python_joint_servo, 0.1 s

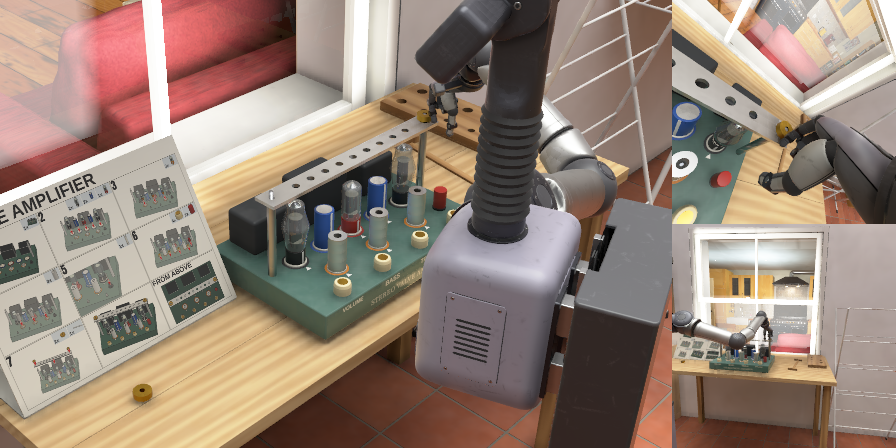R joints 142 118 71 91 58 81 -169, 311 -627 226, 0 0 -100, 75 -66 0, 28, tips 12 10 104, 13 65 105, 6 36 62, -8 34 55. Torso joints 816. Base. Camera -170 990 1080, 33 -78 -54, -92 -40 2
arm.servo_j([2.482, 2.057, 1.231, 1.586, 1.013, 1.414, -2.947])
arm.gripper.move(0.028)
arm.move_thumb(0.012, 0.010, 0.104)
arm.move_index(0.013, 0.065, 0.105)
arm.move_middle(0.006, 0.036, 0.062)
arm.move_ring(-0.008, 0.034, 0.055)
torso.move(0.816)
base.move(0.000, 0.000, 0.000)

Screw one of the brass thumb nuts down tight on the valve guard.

arm.servo_j([2.481, 2.054, 1.218, 1.606, 1.014, 1.415, -2.926])
arm.gripper.move(0.030)
arm.move_index(0.014, 0.069, 0.106)
arm.move_ring(-0.009, 0.034, 0.055)
